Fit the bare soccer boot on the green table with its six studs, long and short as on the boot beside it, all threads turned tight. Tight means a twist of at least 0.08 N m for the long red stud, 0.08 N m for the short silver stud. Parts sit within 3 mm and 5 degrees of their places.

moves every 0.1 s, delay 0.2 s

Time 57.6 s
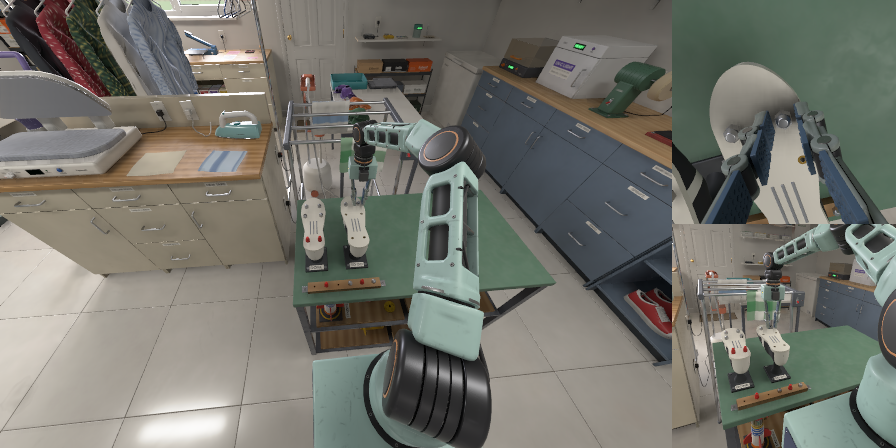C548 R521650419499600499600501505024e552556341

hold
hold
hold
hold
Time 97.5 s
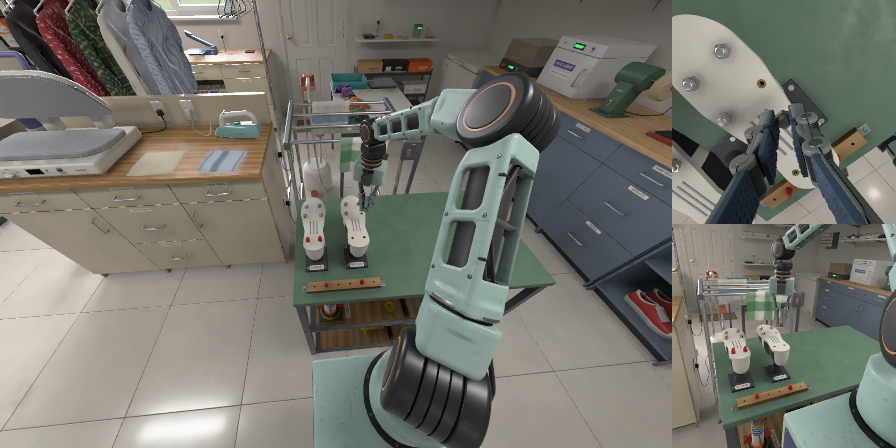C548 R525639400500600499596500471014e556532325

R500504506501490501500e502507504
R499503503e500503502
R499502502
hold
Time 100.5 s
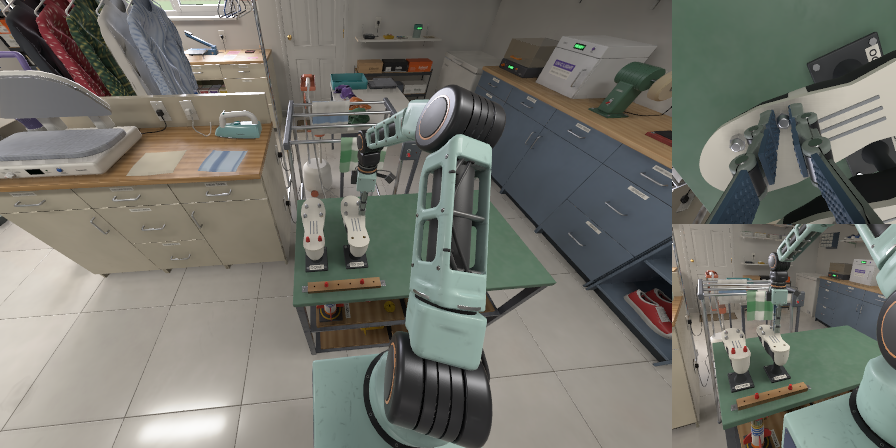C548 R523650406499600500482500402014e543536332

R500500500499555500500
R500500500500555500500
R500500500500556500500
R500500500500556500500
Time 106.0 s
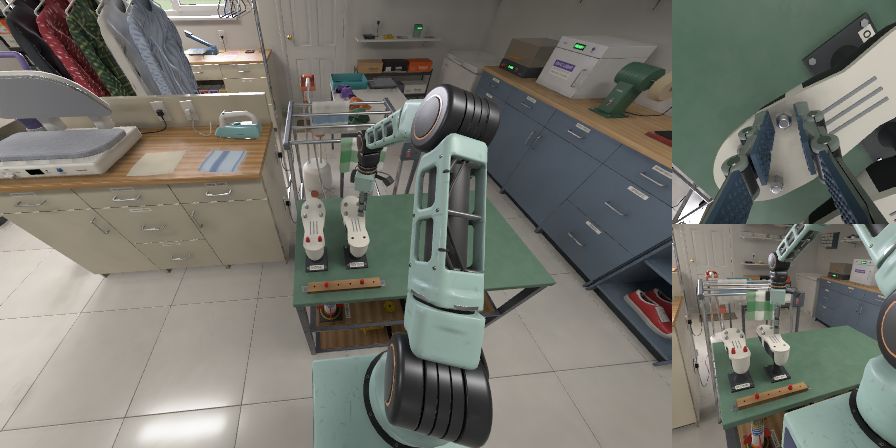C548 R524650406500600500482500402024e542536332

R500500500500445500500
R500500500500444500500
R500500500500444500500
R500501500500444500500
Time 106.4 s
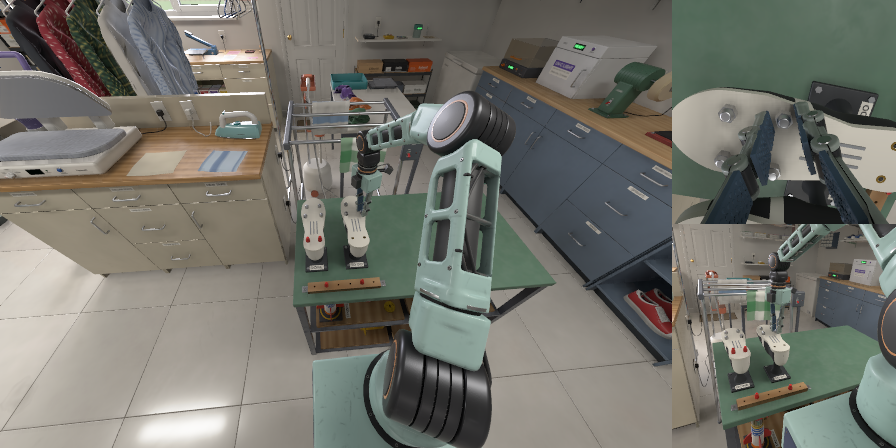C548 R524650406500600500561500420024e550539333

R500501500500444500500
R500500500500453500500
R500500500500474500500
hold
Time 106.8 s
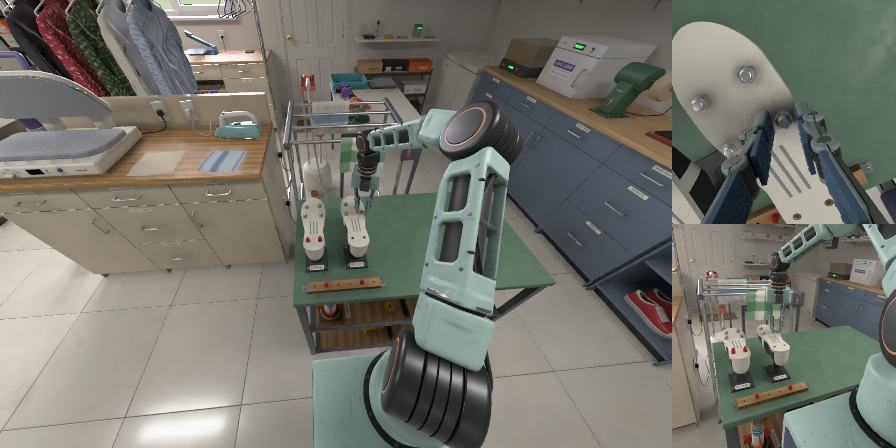C548 R524650406500600500600500490024e556543333

hold
R499500500500501500476
hold
R500500500
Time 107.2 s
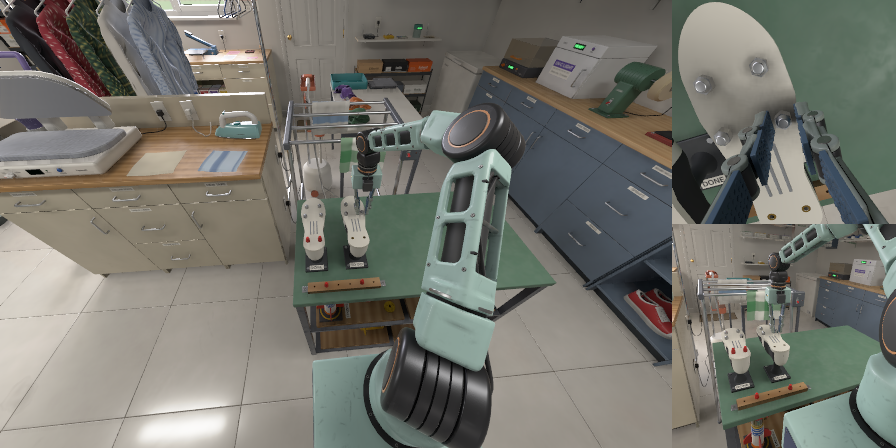C548 R524650406500600500600500504024e557544333

hold
hold
hold
R500500500500501500500
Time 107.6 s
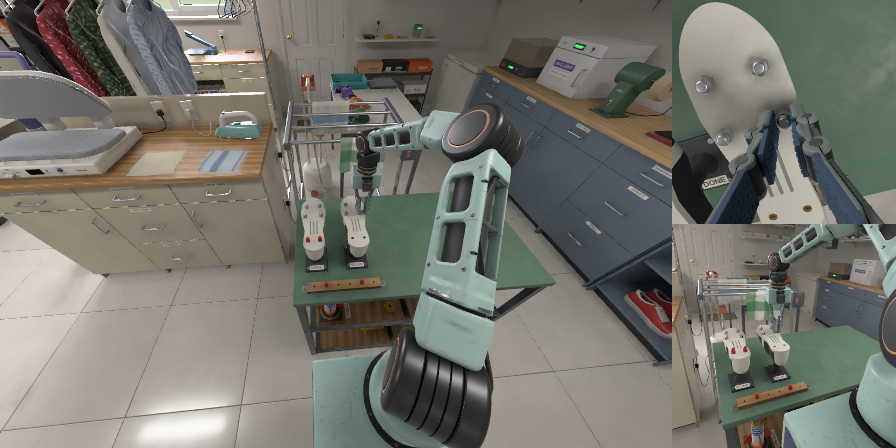C548 R523650406500600500600500504014e557544333

R500500500500519500500
R500500500500541500500
R500500500500552500500
R500500500500555500500
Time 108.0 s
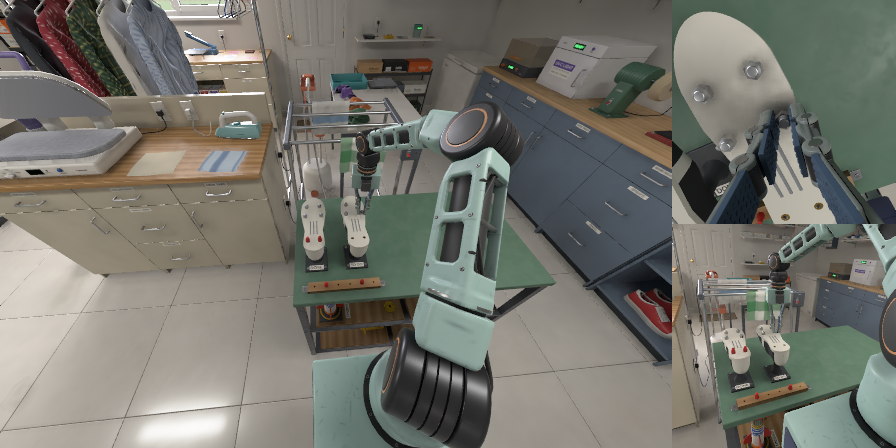C548 R523650406500600500599500484014e556543333

R500500500500556500500e488494499
R500500500500556500500
R500500500500556500500
R500500500500556500500
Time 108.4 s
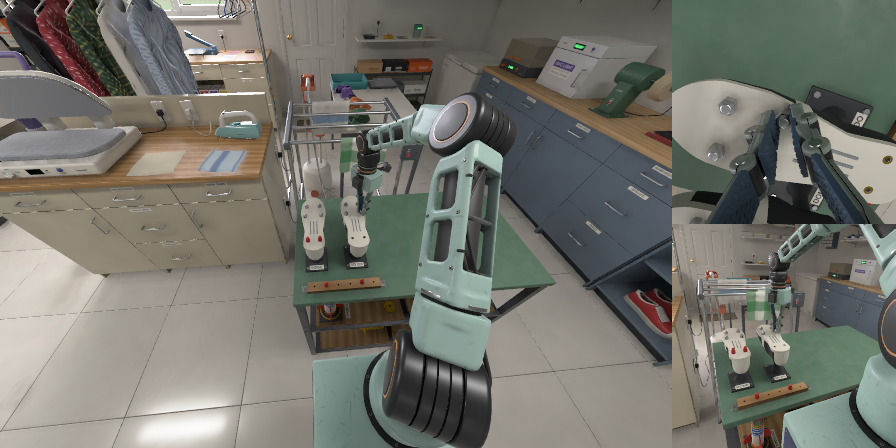C548 R523650406500600500555500417014e550539333

R500500500500556500500
R500500500500556500500
R500500500500556500500
R500500500500555500500
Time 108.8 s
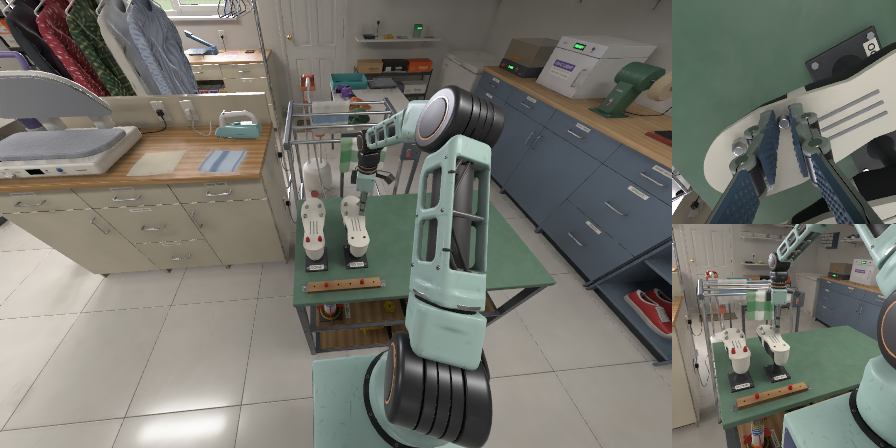C548 R523650406499600500475500403014e544537333

R500500500500555500500
R500500500500556500500
R500500500500556500500
R500500500500556500500
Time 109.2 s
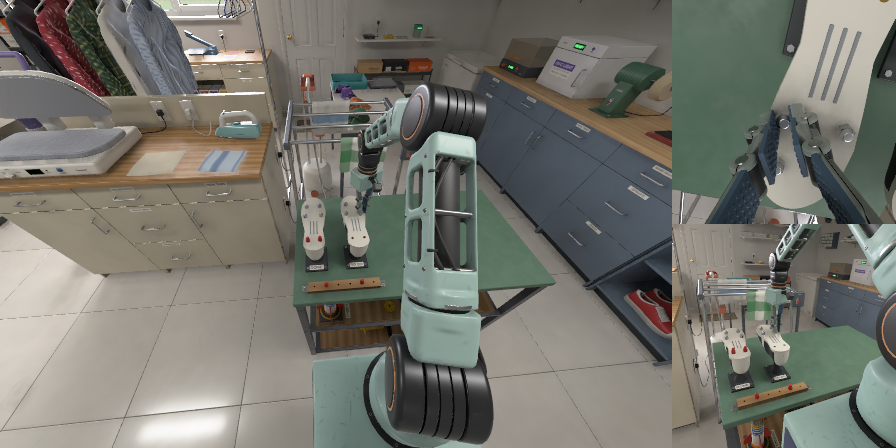C548 R523650406499600500411499454014e537535332

R500500501500557500500
R500500501500556500500
R500500501500556500500
R501500500500556500500
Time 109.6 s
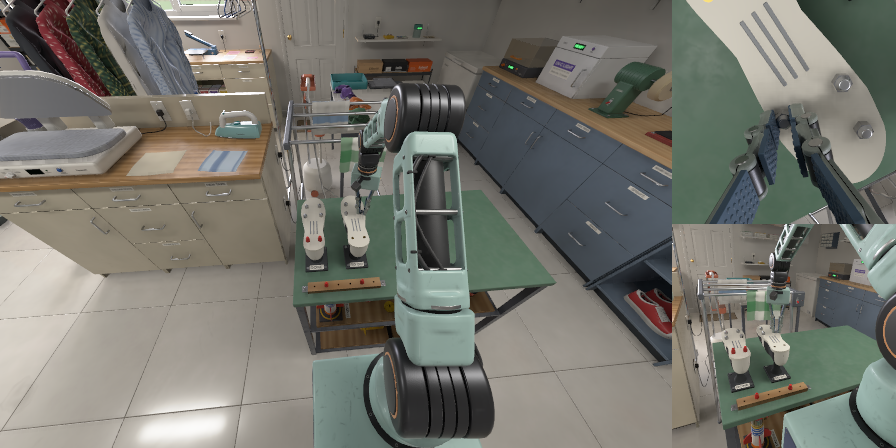C548 R523650406499600500406499535014e529534332

R501500500500556500500
R501500500500557500500
R501500500500556500500
R501500500499555500500e486503501
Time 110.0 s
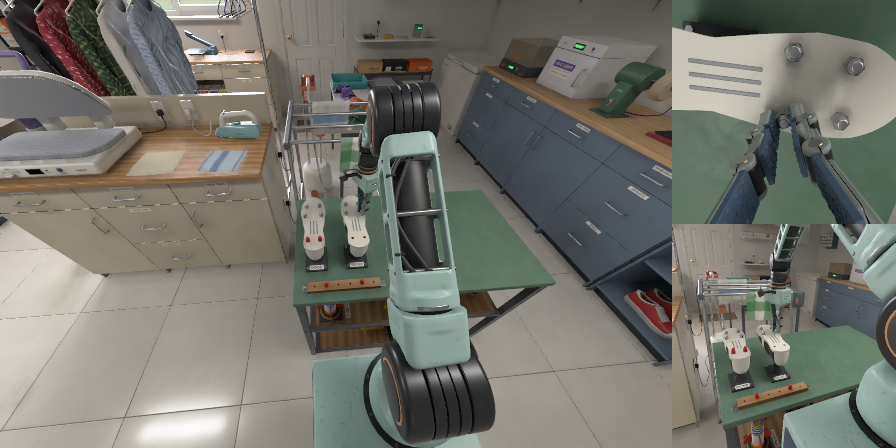C548 R523651406499600500464500593014e522534331

R501500500499556500500
R501500500500556499500
R501500500500555499500
R501500500500556499500
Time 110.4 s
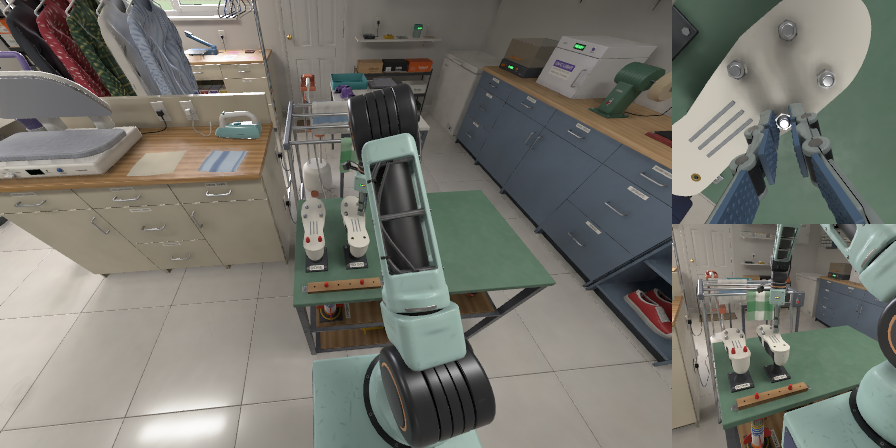C548 R523651406499600500545501589014e515535332

R501500500499556499500
R500500500499555500500
R500500500500537500500
R500500499500514499500
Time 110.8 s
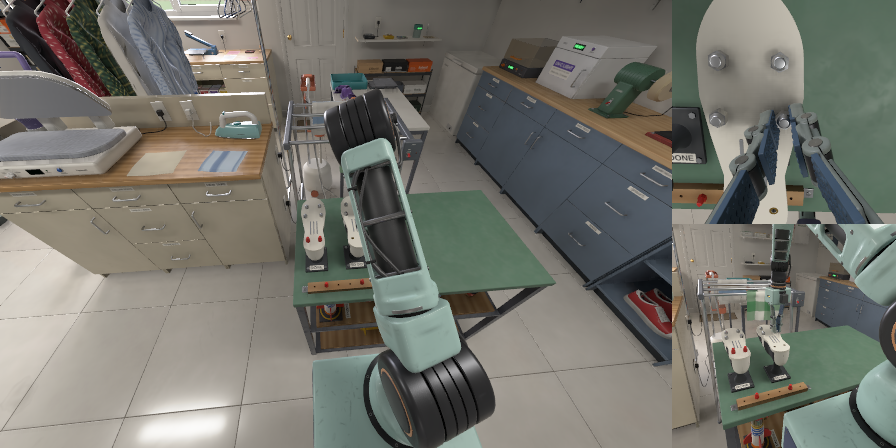C548 R523651406499600500596501527014e508538332

hold
R500500500500500500500
hold
R500500500500500500510
hold
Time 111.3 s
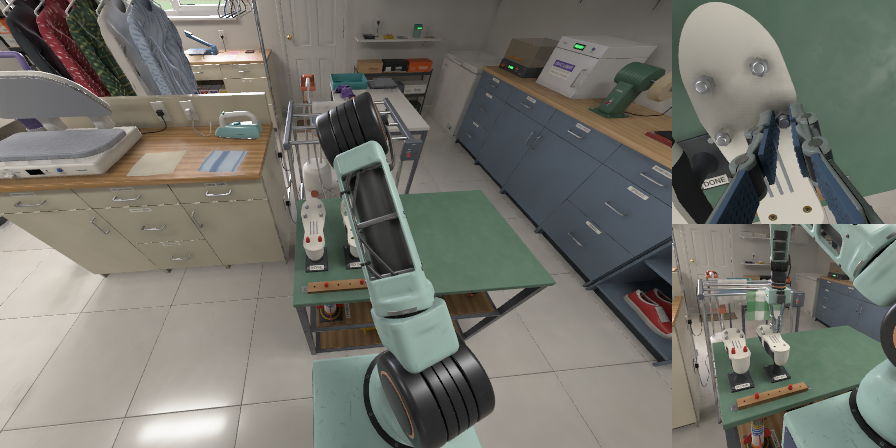C548 R523651406499600500600501504014e505539332

hold
hold
R500500500500498500500
R500500500500481500500
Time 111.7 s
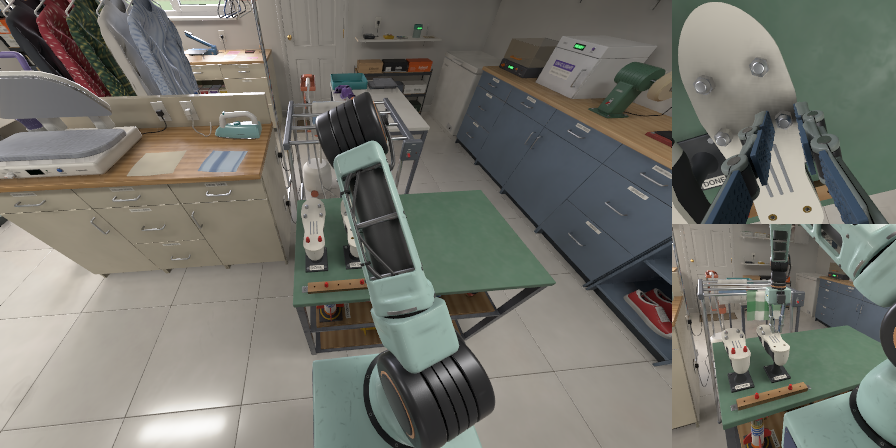C548 R523651406499600500600501504024e505539332

R500500500500459500500
R501500500500447500500
R500500500500445500500
R500500500500444500500
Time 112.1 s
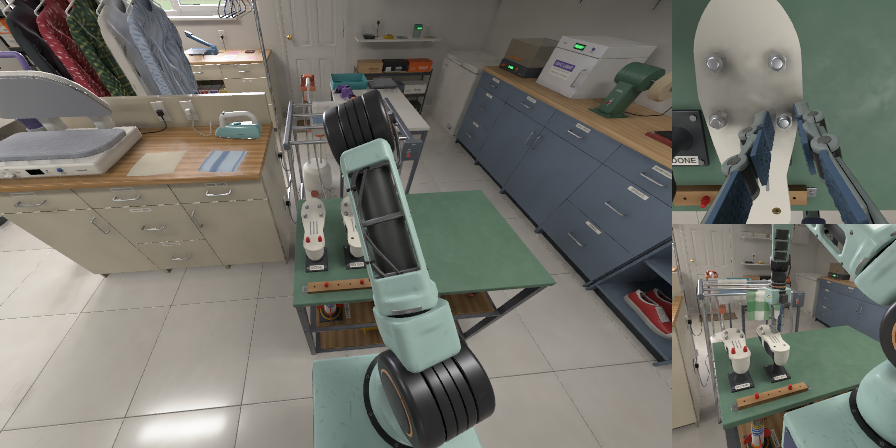C548 R523651406499600500590501543024e507538332

R500499500500444500500
R500500500500445500500
R500500500500444500500
R500500500500444500500
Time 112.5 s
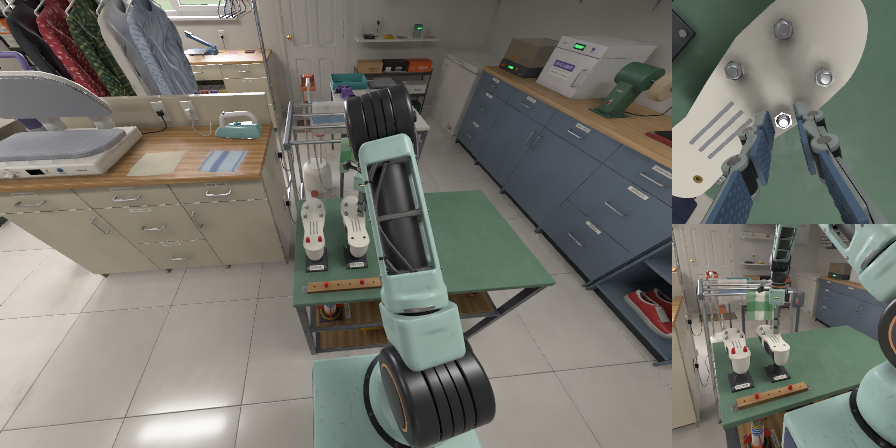C548 R523651406500600500529500596024e514536332

R500500500500444500500
R500500500500444500500
R500500500500444500500e521499501
R500500499499444500500
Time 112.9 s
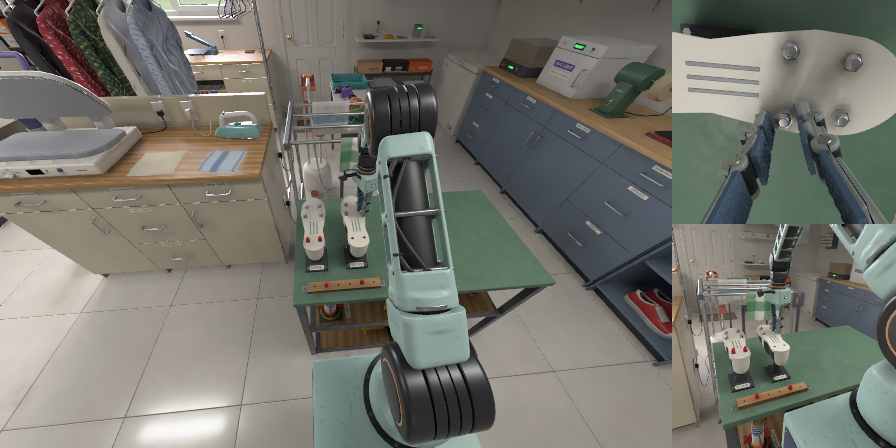C548 R523651406500600500448500585024e521534332

R500500500499444500500
R500500500500444501500
R500500500500444501500
R501500500500444500500
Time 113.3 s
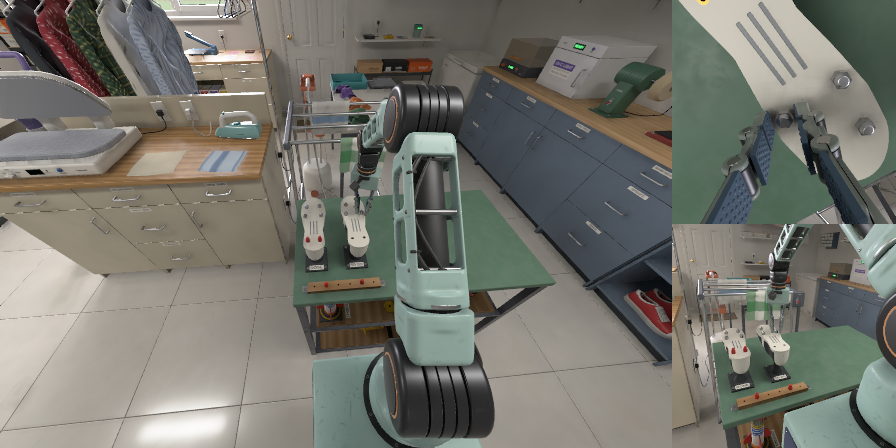C548 R523651406500600500402500519024e529534332

R500501500500444500500
R499501500500444500500
R500500500500445500500
R500500500500444500500
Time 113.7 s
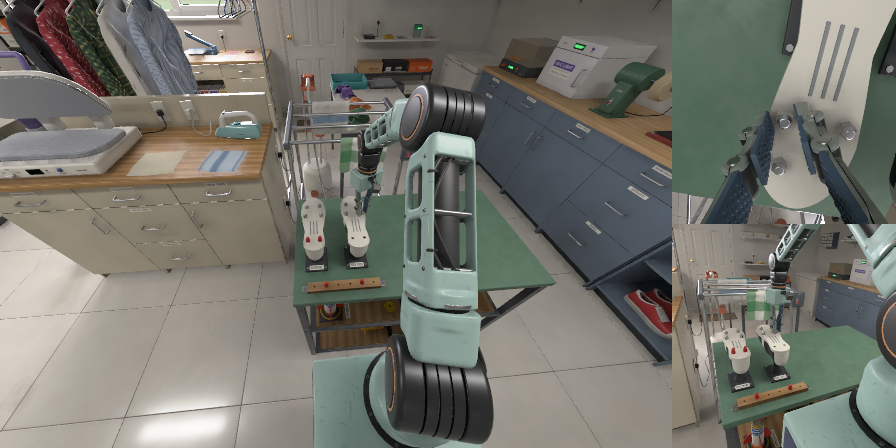C548 R523651406500600500421500439024e537535332

R500500500500444500500
R500500500500444500500
R500500500500444500500
R500500500500444500500
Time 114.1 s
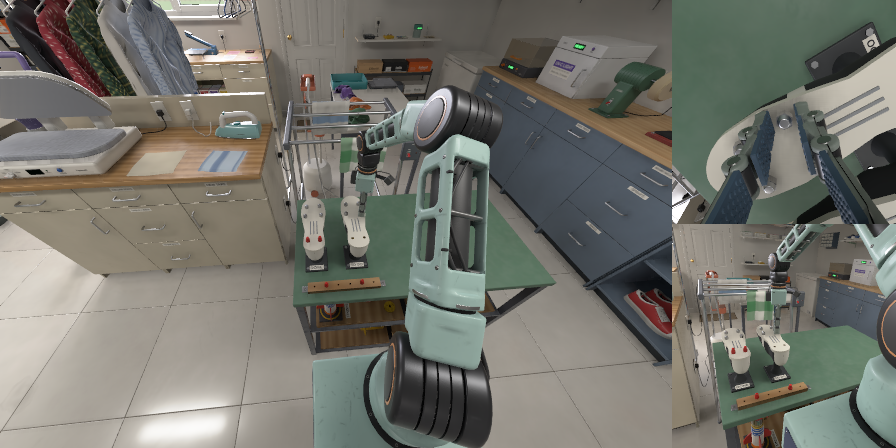C548 R523651406500600500492500400024e543537333

R500500500500444500500
R500500500500444500500
R500500500500444500500
R500501500500444500500e518512502
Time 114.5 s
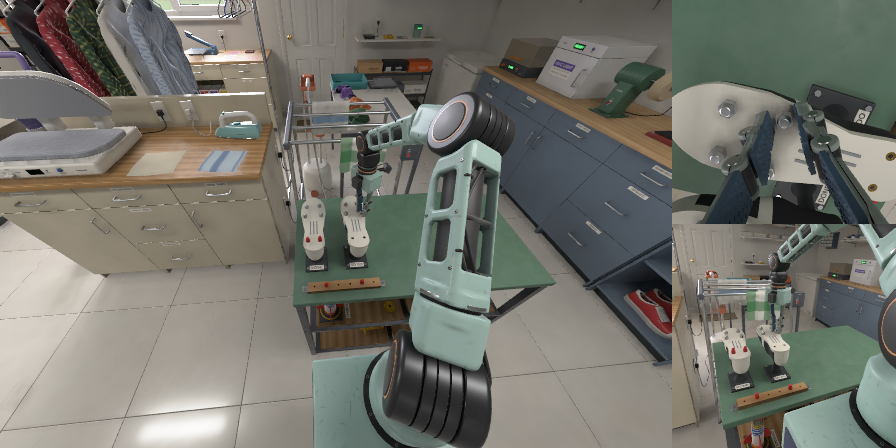C548 R523651406500600500568500427024e550539333

R500500500500445500500
R500500500500464500500
R500500500500485500500
hold
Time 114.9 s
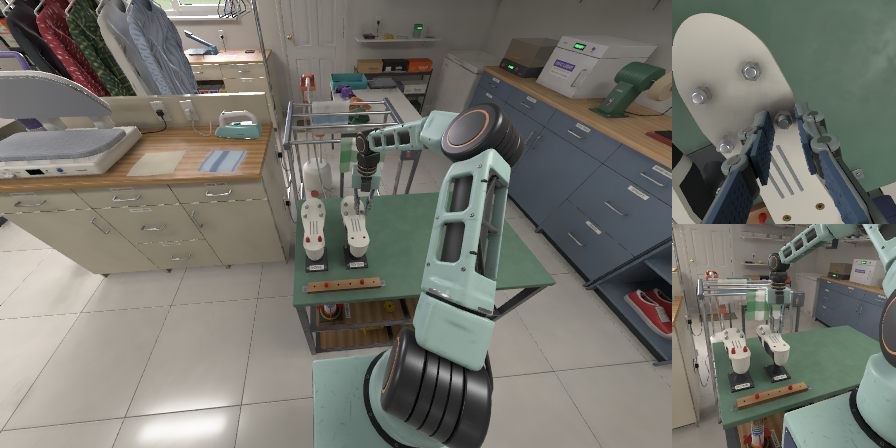C548 R523650406500600500600500498024e557544333

R500500500
R500500500500501500476
hold
hold
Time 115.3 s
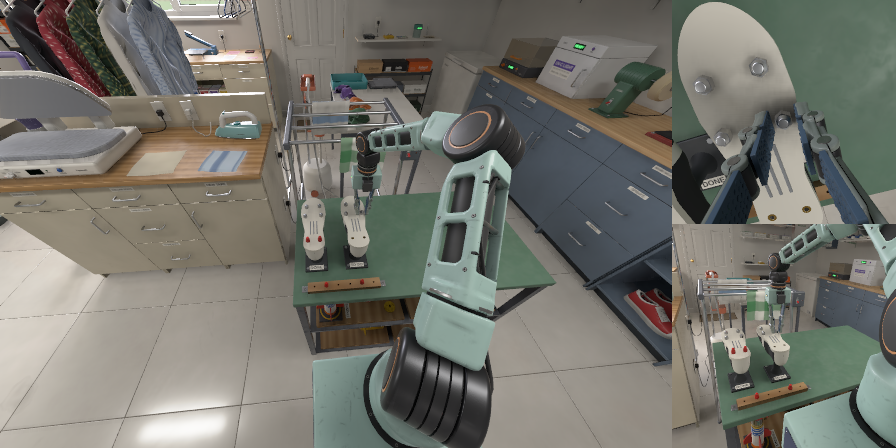C548 R523650406500600500600500504024e558544334

hold
hold
hold
R500500500500501500500
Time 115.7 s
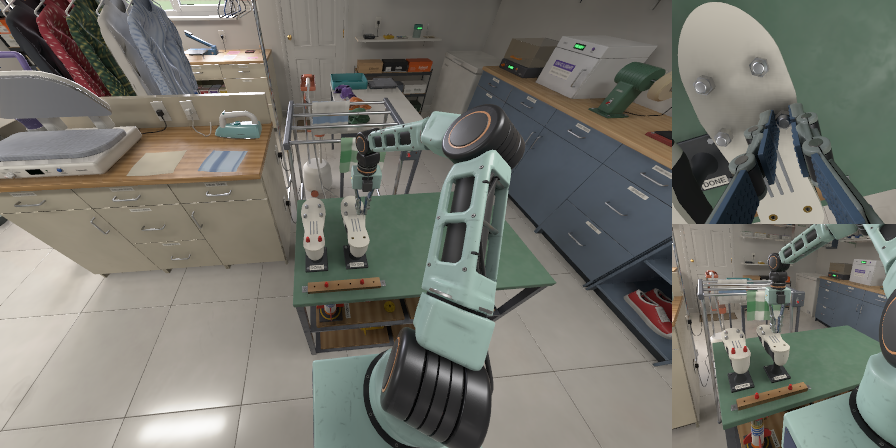C548 R523651406500600500600500504014e558544334

R500500500500518500500
R500500500500540500500
R500500500500552500500
R500500500500554500500
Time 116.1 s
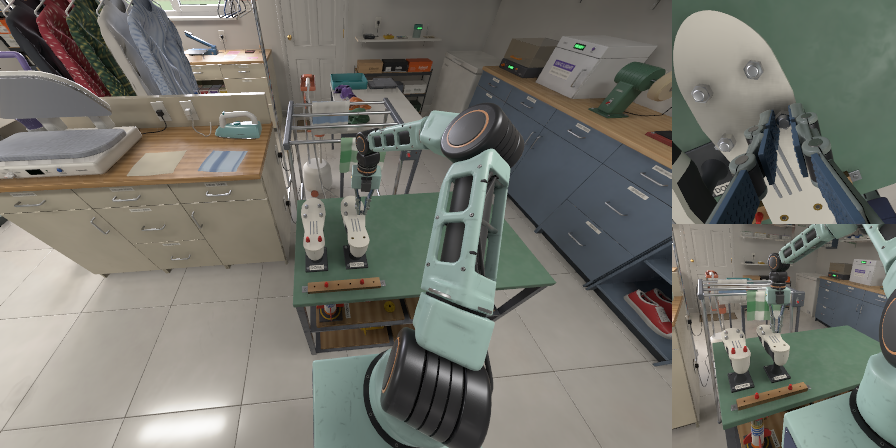C548 R523651406500600500599500485014e557544334

R500500500500555500500
R500500500500555500500
R500500500500555500500
R500500500500554500500
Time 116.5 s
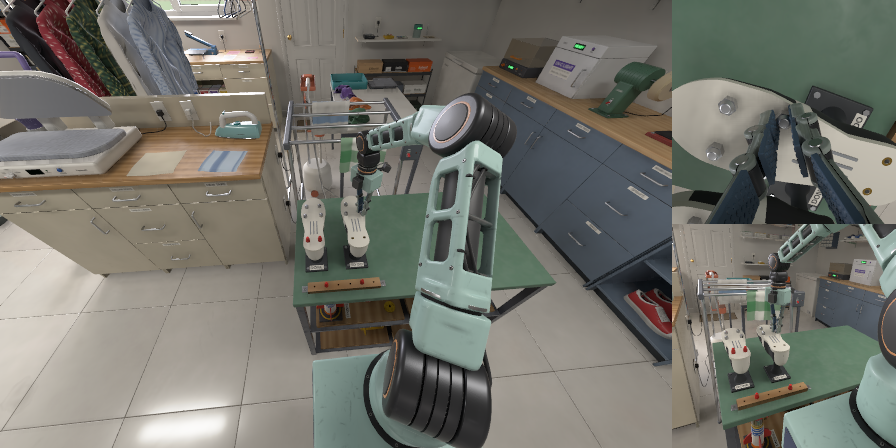C548 R523651406500600500557500418014e551540333

R500500500500554500500
R500500500500555500500
R500500500500555500500
R500500500500555500500
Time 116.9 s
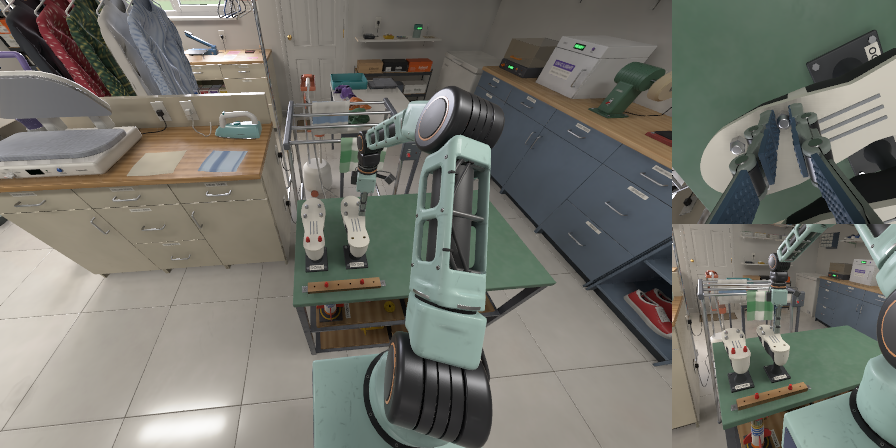C548 R523651406499600500479500402014e544537333

R500500500500555500500
R500500500500554500500
R500500500500555500500e487499500
R500500501500555500500
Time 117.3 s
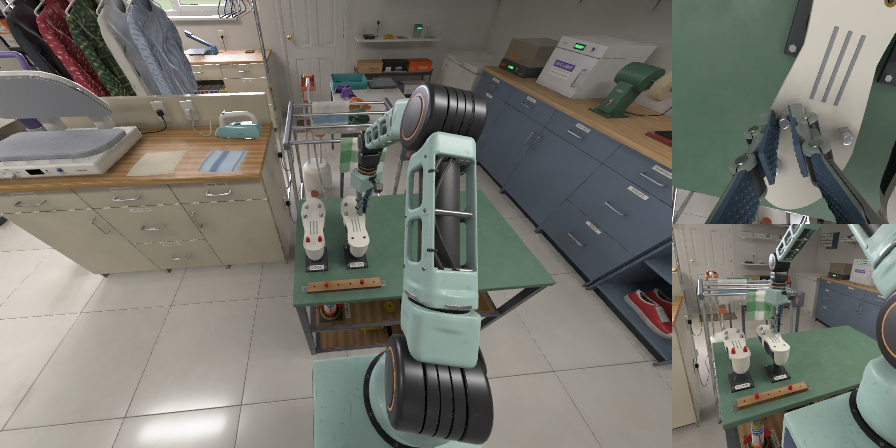C548 R523651406499600500414499449014e537535332

R500500501500555500500
R500500501500554500500
R500500501500554500500
R500500501500554500500
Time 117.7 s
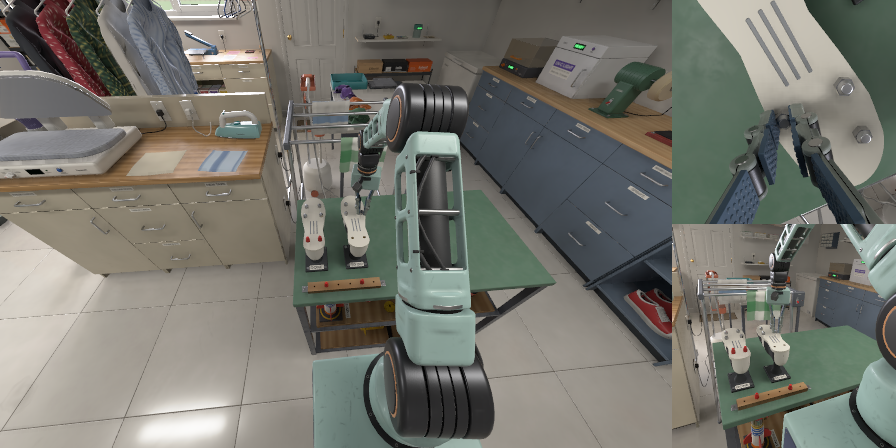C548 R523651406499600500404499529014e530534332

R500500500500555500500
R501500500500555500500
R501500500500555500500
R501500500500554500500
